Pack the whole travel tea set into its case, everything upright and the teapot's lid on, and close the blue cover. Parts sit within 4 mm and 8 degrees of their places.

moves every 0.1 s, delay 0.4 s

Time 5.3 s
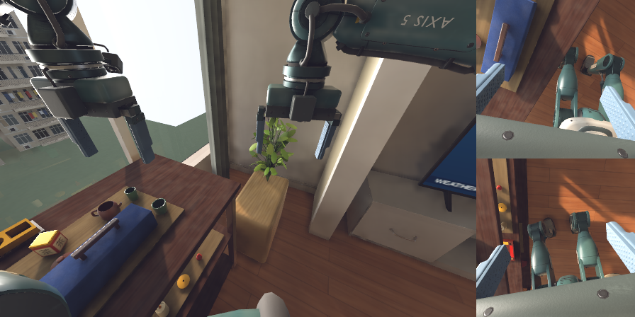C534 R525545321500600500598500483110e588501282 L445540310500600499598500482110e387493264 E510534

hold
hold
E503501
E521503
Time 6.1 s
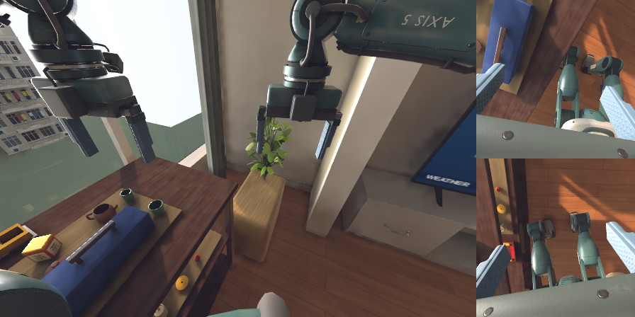C534 R527545321500600500598500481110e589501280 L447540311500600499598500480110e388493266 E511534

E582512
hold
hold
hold
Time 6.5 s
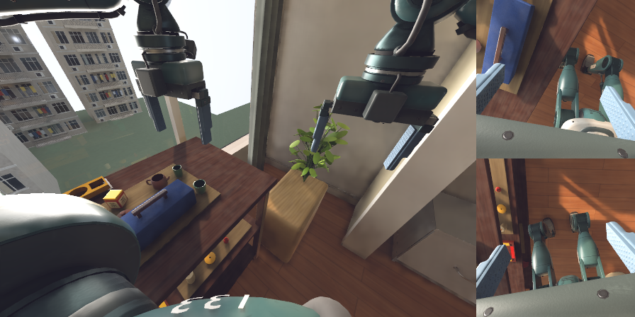C537 R560544304500600500584500446110e602500243 L482539326499600499584500445110e410492305 E533538

hold
hold
hold
hold
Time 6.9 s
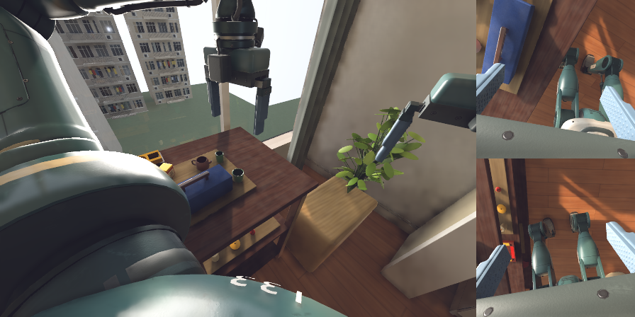C539 R571543293500600500574500432110e603500226 L498538327499600499573500432110e424491319 E543539

L489508503500491500470
L478515505500481500500
L470520507500475500500
L468522508500472500500
L467524508500471500500
L468523507500472500500
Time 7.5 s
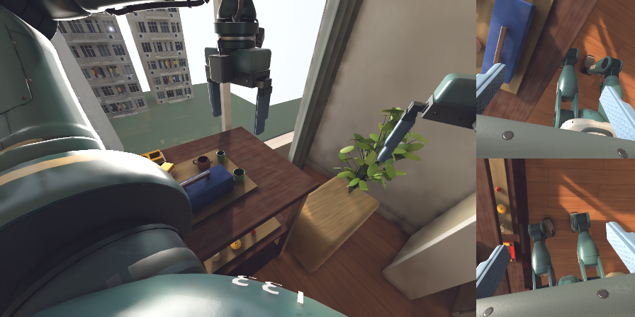C539 R572543293500600500573500432110e603500226 L495540328499600499579500439100e419495320 E543539

L475517506500479500500
L483512504500485500500
L487509503500488501500
L488508503500489501500e496528505
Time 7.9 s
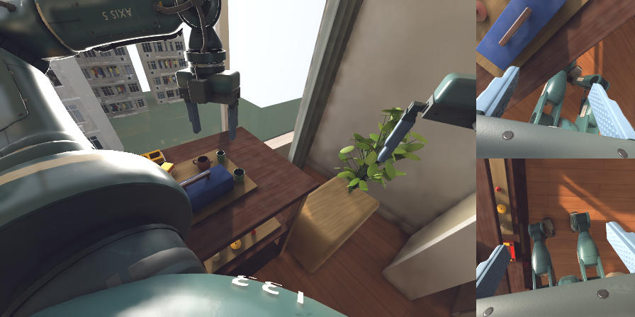C539 R572543293500600500573500432110e603500226 L482550331500600499597500475080e407511320 E543539

L488508503500490501500e494519499
L485511503500488501500e485495481
L480514505500483500500
L476516505500480500500
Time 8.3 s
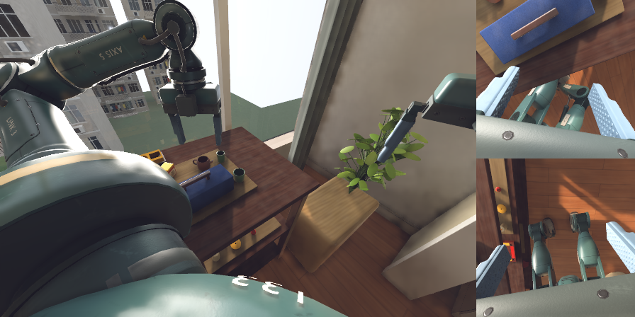C539 R572543293500600500573500432110e603500226 L475555333500600499600500496080e404523322 E543539

L472519506500476500500
L469522508500473500500
L467523508500472500500
L467524507500471500500
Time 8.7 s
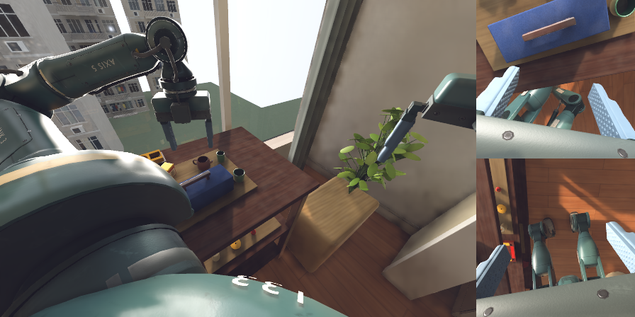C539 R572543293500600500573500432110e603500226 L467560335500600499598500519080e396520311 E543539

L467524508500471500500
L468523508500471500500
L467523508500471501500
L467524508500471501500
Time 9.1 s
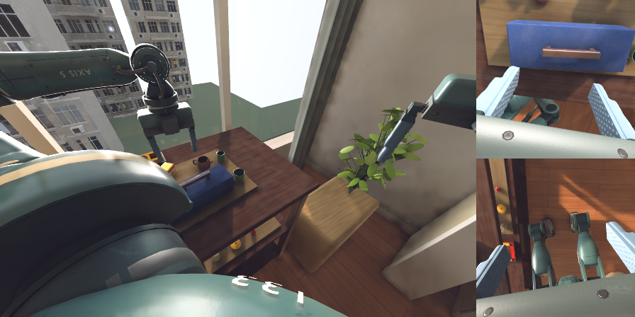C539 R572543293500600500573500432110e603500226 L456568337500600499586500551080e392515298 E543539

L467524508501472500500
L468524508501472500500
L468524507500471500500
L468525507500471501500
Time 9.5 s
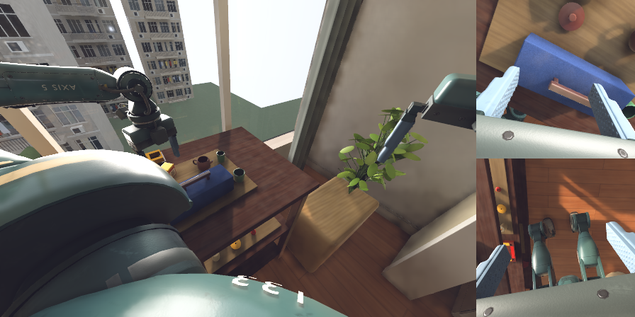C539 R572543293500600500573500432110e603500226 L440580341500600499552501585080e391510286 E543539

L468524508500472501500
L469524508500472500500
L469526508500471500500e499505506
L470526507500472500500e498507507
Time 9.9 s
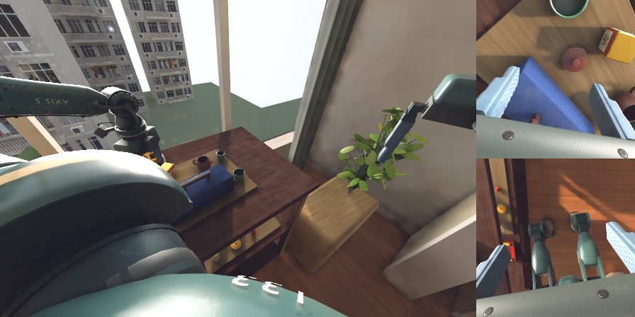C539 R572543293500600500573500432110e603500226 L426590344501600500511500599080e391508284 E543539

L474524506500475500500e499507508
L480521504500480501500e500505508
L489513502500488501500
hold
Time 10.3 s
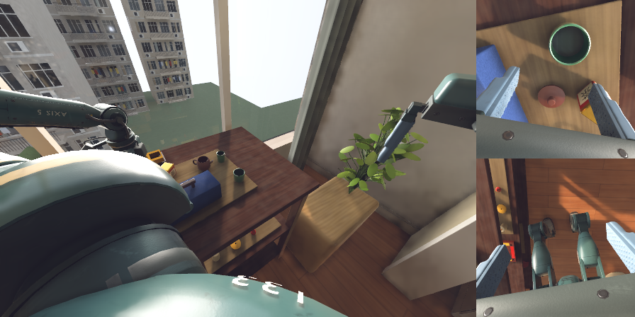C539 R572543293500600500573500432110e603500226 L414600347500600500474500597080e391509285 E543539

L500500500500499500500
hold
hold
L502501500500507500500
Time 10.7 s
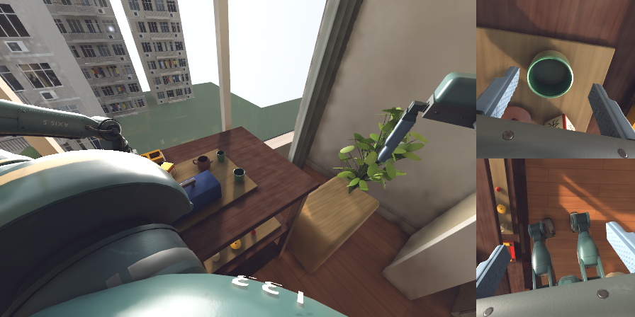C539 R572543293500600500573500432110e603499226 L406608349500600500446500584080e391511288 E543539

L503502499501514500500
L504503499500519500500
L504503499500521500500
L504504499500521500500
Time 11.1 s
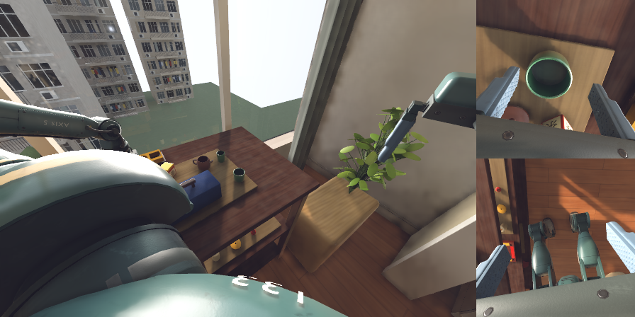C539 R572543293500600500573500432110e603499226 L406608349500600500447500585080e391511289 E543539

L503504499500520500500
L502505500500517500500
L501507500500513500500
L500509500500507500500
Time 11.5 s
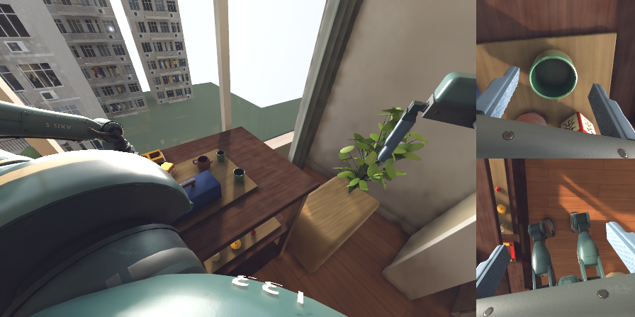C539 R572543293500600500573500432110e603499226 L408610348500600500476500597080e390512289 E543539

L500511500
L500508500
hold
hold
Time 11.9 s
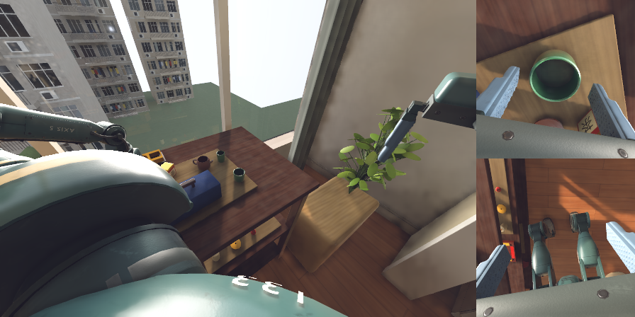C539 R572543293500600500573500432110e603499226 L408613348500600500496500600080e390514290 E543539

hold
L500500500500500500460
L500500500500500500460
L500500500500500500460
L500500500500500500460
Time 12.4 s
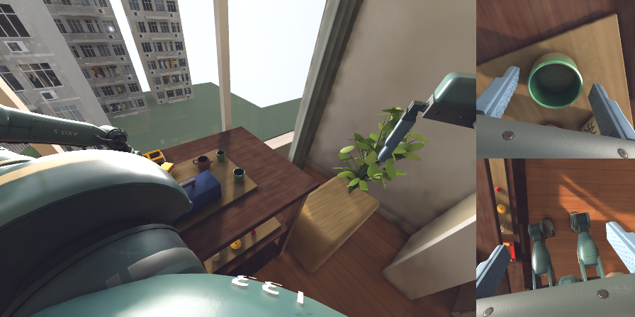C539 R572543293500600500573500432110e603499226 L408615348500600500496500600080e390514291 E543539

L500500500500500500460
L500500500500500500490
L500495500500501500490
L500484500500502500490e498498491
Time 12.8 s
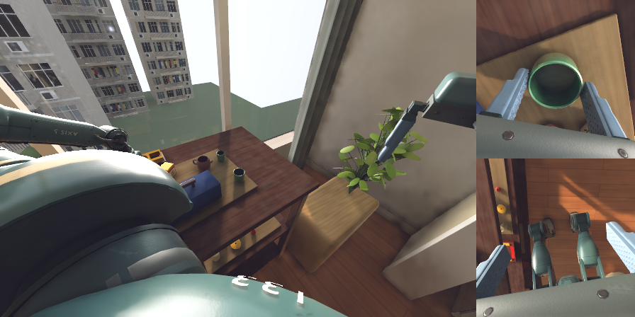C539 R572543293500600500573500432110e603499226 L408615348500600500496500600057e390514291 E543539

L498472503500504500500e498496487
L494462511500508500500e499495489
L489459520500511500500e500498496
L485465529500512500500
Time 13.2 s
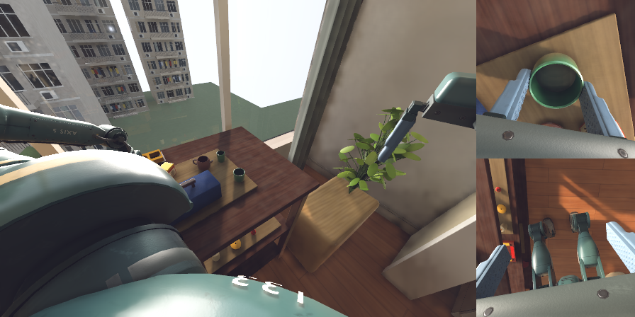C539 R572543293500600500573500432110e603499226 L408613348500600500497500600056e390514291 E543539

L481474537500512500500
L478483542500512500500
L477492544500512500500
L477500545500512501500
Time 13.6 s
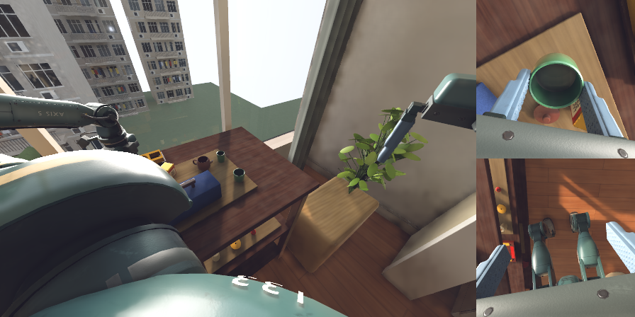C539 R572543293500600500573500432110e603500226 L405598354500600500509500600056e389513287 E543539

L477507545501512501500
L478515542501512501500
L481521534501511501500
L488525523501509501500
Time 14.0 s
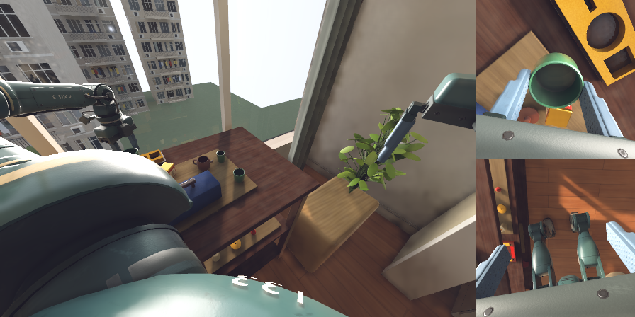C539 R572543293500600500573500432110e603500226 L394592375500600499529501596056e392520302 E543539

L493522513500506501500
L497512505500503501500
hold
hold
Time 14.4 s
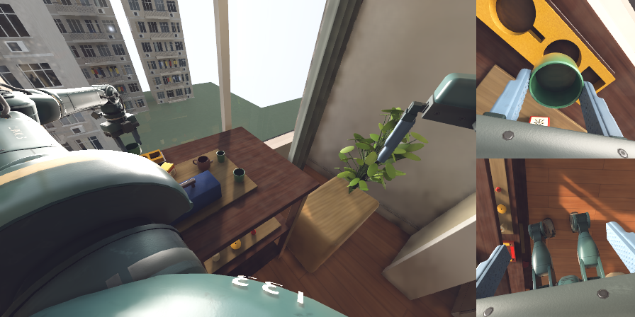C539 R572543293500600500573500432110e603500226 L387598388501600500543500590056e397528314 E543539

hold
L503505499
L506511497
L505513498
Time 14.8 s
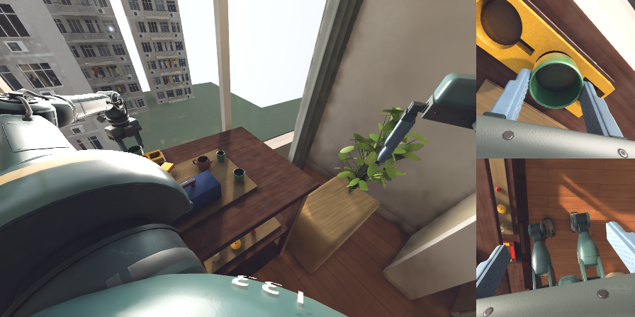C539 R572543293500600500573500432110e603500226 L386603390500600500546500589056e399532318 E543539

L502511499
L501510500
L500510500
L500511500
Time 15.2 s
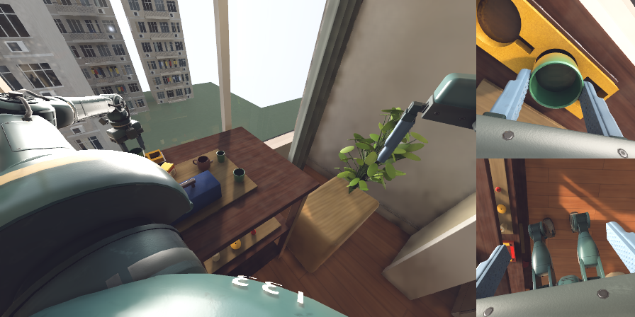C539 R572543293500600500573500432110e603500226 L387606390500600500546500589056e399532318 E543539

L500511500
L500510500
L500507500
L500504500
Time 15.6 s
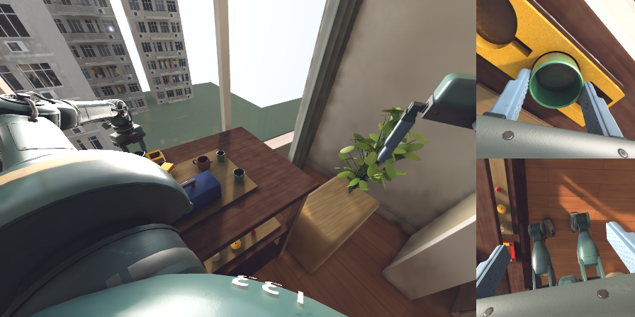C539 R572543293500600500573500432110e603500226 L388611390500600500546500589056e399533319 E543539

L500501500
hold
hold
L500501500500500500514
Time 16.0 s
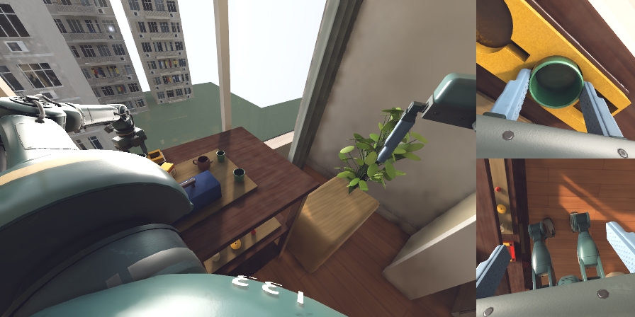C539 R572543293500600500573500432110e603500226 L388614389500600500546500589056e400534320 E543539

hold
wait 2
L502492500
L505478499
L516470496
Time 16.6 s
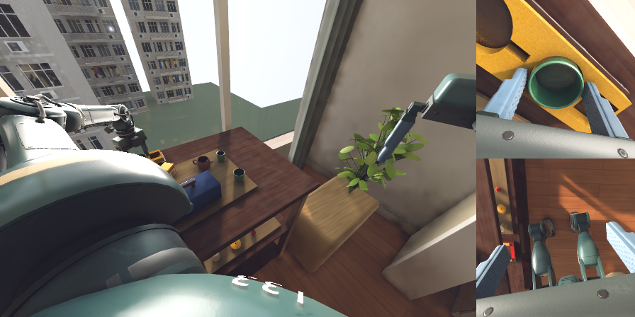C539 R572543293500600500573500432110e603500226 L388614389500600500546500589068e400534320 E543539

L533471492e491488486
L546477490e492491486
L552483490
L554488489
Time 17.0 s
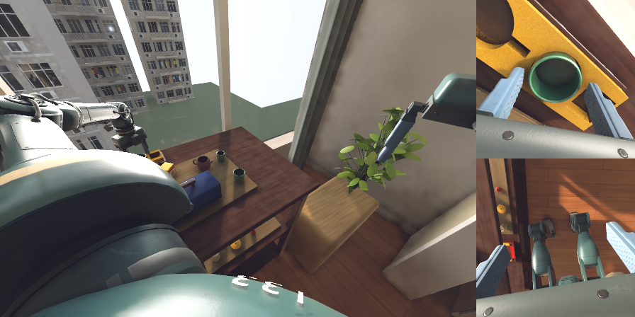C539 R572543293500600500573500432110e603500226 L389608389500600500546500589070e398531317 E543539

L554491489
L555492489
L556494488
L556496488
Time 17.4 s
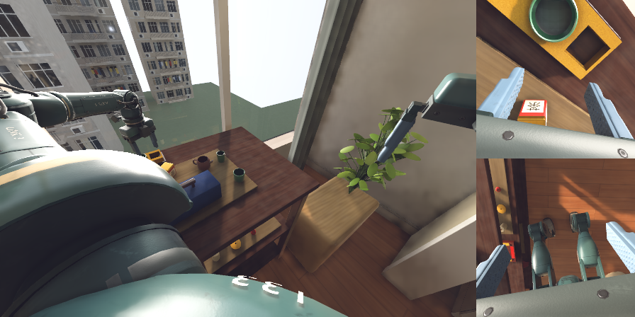C539 R572543293500600500573500432110e603499226 L409599385499600500546500589070e396527313 E543539

L555498489
L556499489
L555500489
L555501489
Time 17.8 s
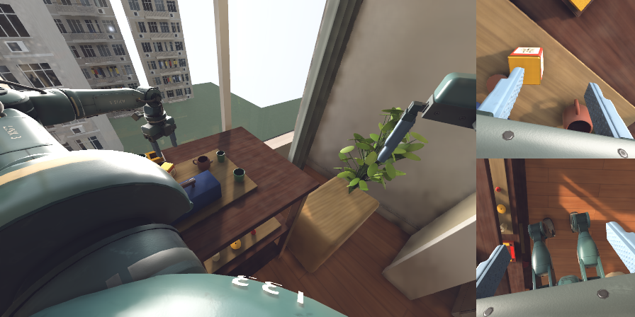C539 R572543293500600500573500432110e603499226 L430596381499600500546500589070e397528315 E543539

L555502488
L556503488
L555505489
L554508489e534524524
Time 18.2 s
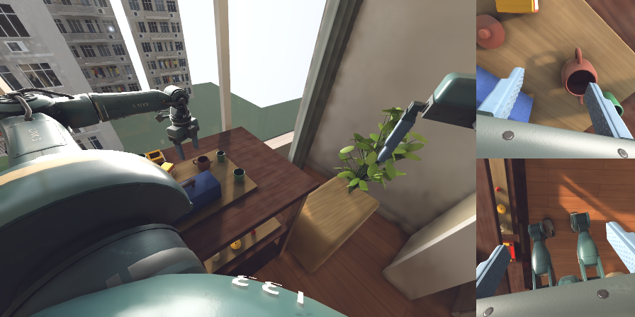C539 R572543293500600500573500432110e603499226 L453596376499600500546500589070e402534322 E543539

L554511489e537523522
L547515491e533520517
L536521492
L522518496
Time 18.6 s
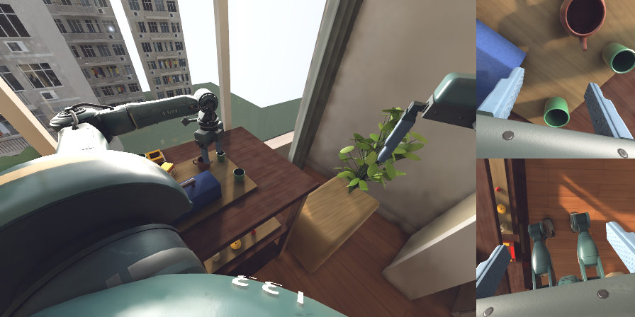C539 R572543293500600500573500432110e603499226 L480597371500600500546500589070e417548335 E543539

L509509498
hold
hold
L500500500
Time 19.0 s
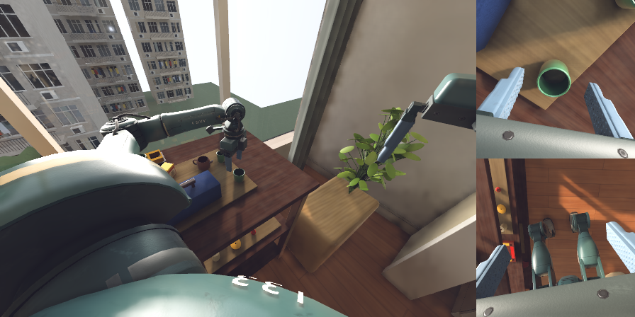C539 R572543293500600500573500432110e603500226 L498605367500600500546500589070e428555341 E543539

L500502500
L501509498
L502517497
L502518498
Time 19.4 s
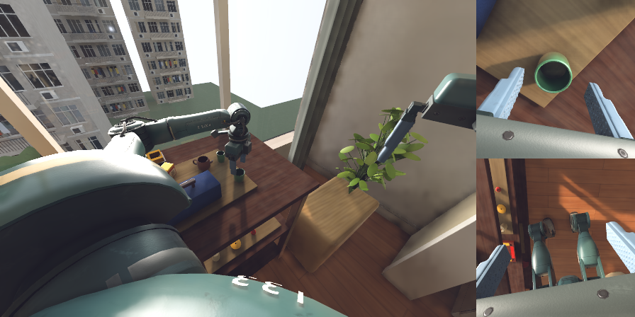C539 R572543293500600500573500432110e603500226 L499606367500600500546500589070e429555341 E543539

L500514499
L500507500
L500503500
hold
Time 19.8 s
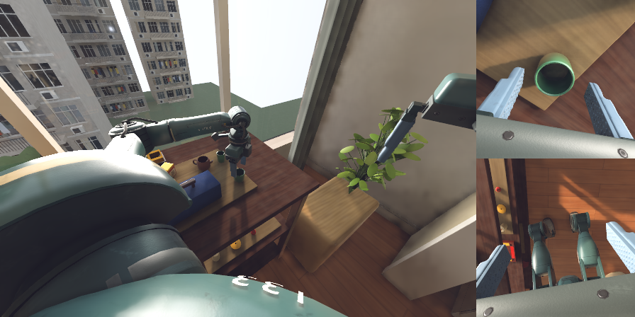C539 R572543293500600500573500432110e603500226 L499609366500600500546500589070e429557341 E543539

hold
L500500500500500500460
L500500500500500500460
L500500500500500500460
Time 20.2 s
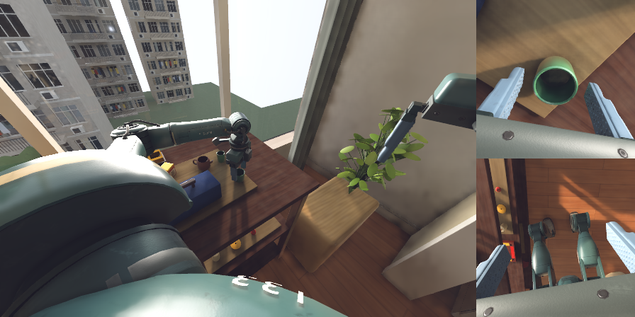C539 R572543293500600500573500432110e603500226 L500613366500600500546500589070e429558340 E543539

L500499500500500500460
L500499500500500500460
L500500500500500500490
L499498500500500500490
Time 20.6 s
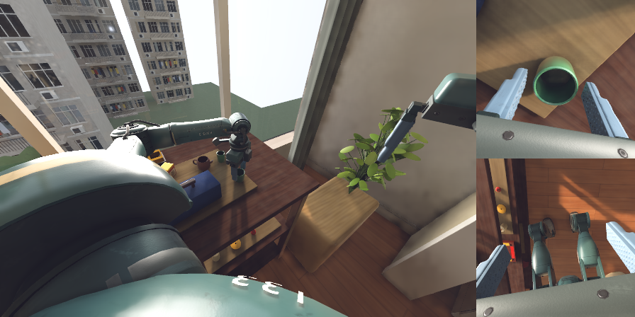C539 R572543293500600500573500432110e603500226 L500613366500600500546500589054e429558340 E543539

L496487501500500500490
L490474502
L474470505
L459472509
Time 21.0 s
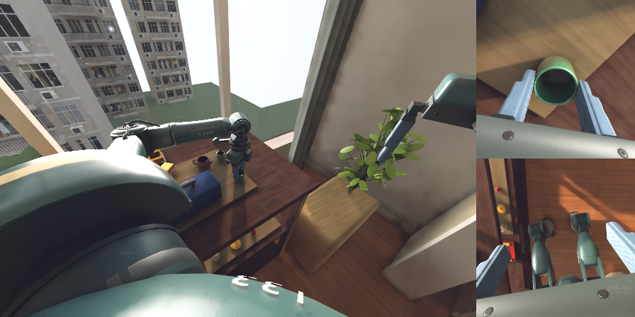C539 R572543293500600500573500432110e603500226 L499613366500600500546500589046e429558340 E543539

L449478511
L446483511
L445487511
L445488512500500500500
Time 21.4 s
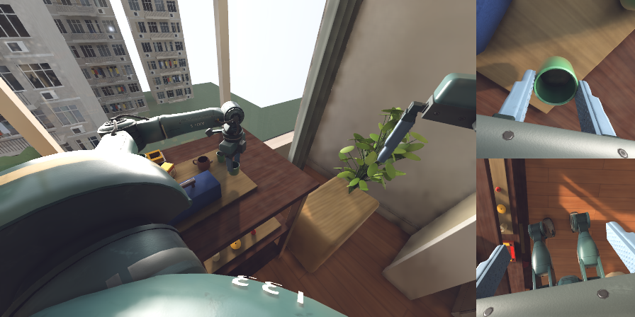C539 R572543293500600500573500432110e603500226 L489602368500600500546500589046e421551337 E543539

L445490512
L444492512
L444493512
L444494512e486483479
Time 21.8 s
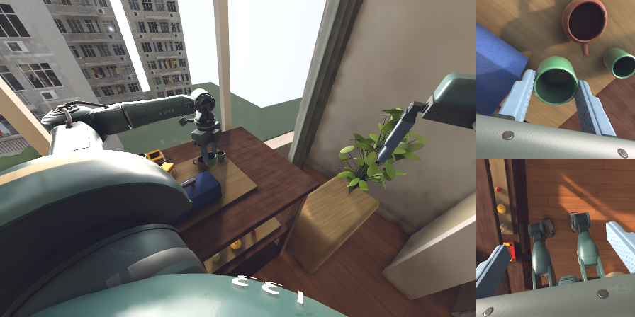C539 R572543293500600500573500432110e603500226 L469596372500600500546500589046e409542330 E543539

L444496512e488489481
L444497513
L444498512
L444500511
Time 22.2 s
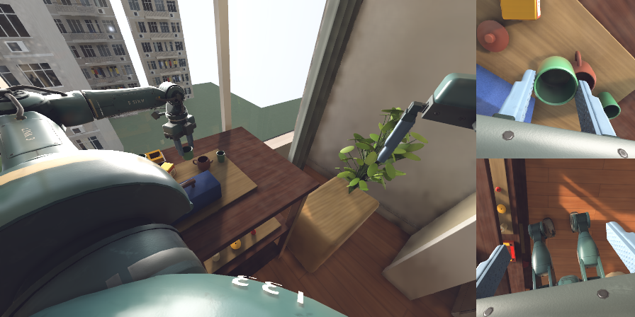C539 R572543293500600500573500432110e603500226 L445593377500600500546500589046e400531319 E543539

L444501512
L444503513
L446507512
L448511511
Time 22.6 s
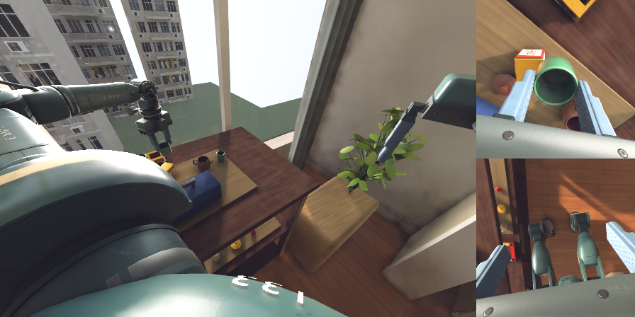C539 R572543293500600500573500432110e603500226 L421592382500600500546500589046e396527313 E543539

L459516508
L472518506
L487512503
L496504501
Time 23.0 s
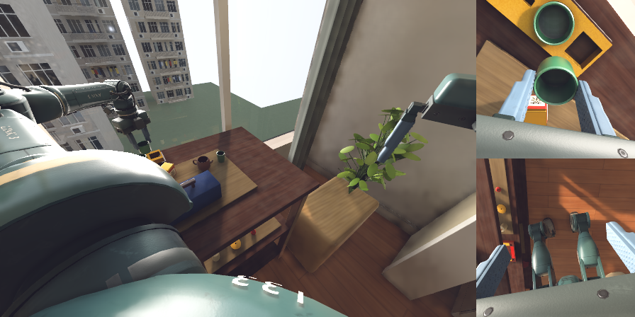C539 R572543293500600500573500432110e603500226 L395594388500600500546500589046e397528314 E543539

hold
hold
L501505500
L502511500
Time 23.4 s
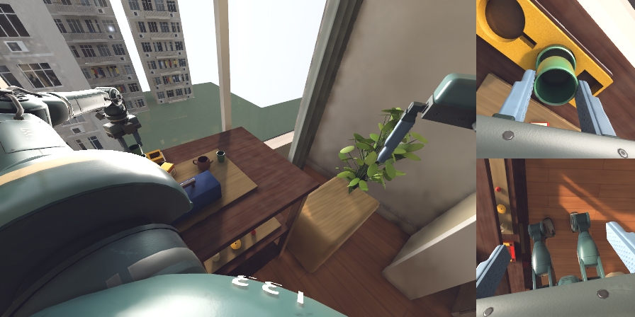C539 R572543293500600500573500432110e603500226 L387599390500600500546500589046e398531317 E543539

L502512500
L501511500
L500510500
L500511500
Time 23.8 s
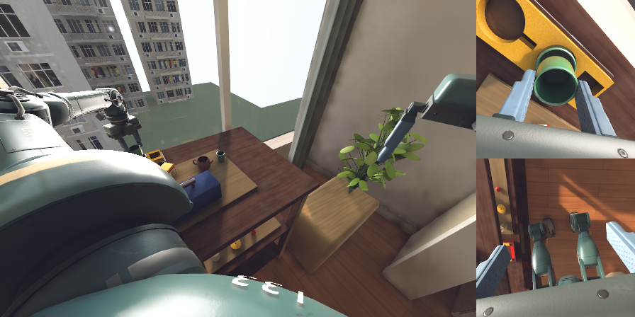C539 R572543293500600500573500432110e603500226 L387601390500600500546500589046e398531317 E543539

L500512500
L500512500
L500510500
L500508500
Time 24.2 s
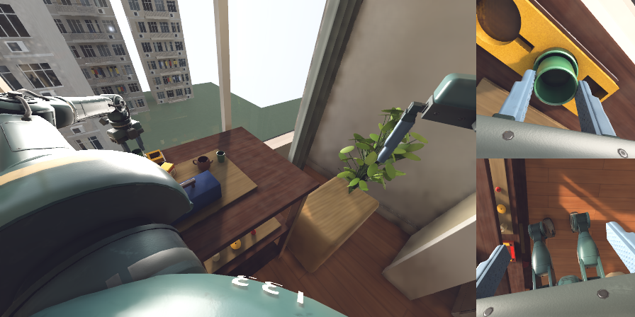C539 R572543293500600500573500432110e603500226 L387606390500600500546500589046e399532318 E543539

hold
L500501500
hold
hold
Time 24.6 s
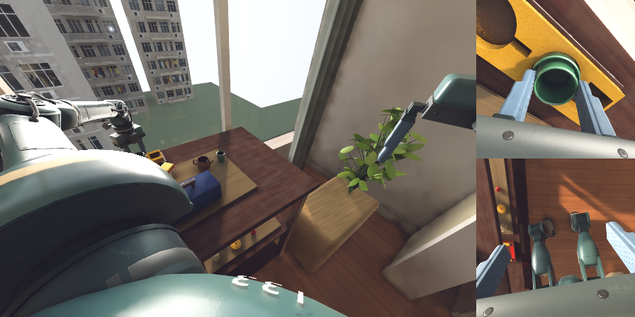C539 R572543293500600500573500432110e603500226 L388610390500600500546500589046e399533319 E543539

L500500500500500500514
hold
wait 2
L503494500
L508483501
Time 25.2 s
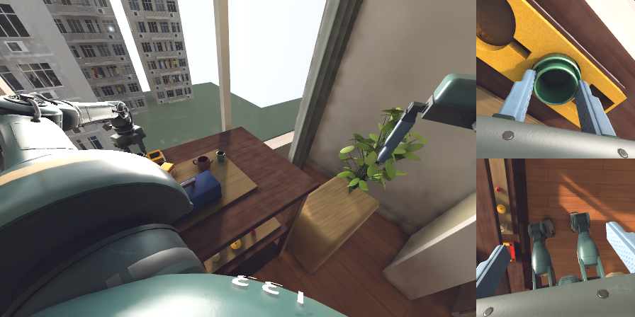C539 R572543293500600500573500432110e603500226 L388611390500600500546500589046e399533319 E543539

L521477501
L538481502e497498496
L549488503
L554492504
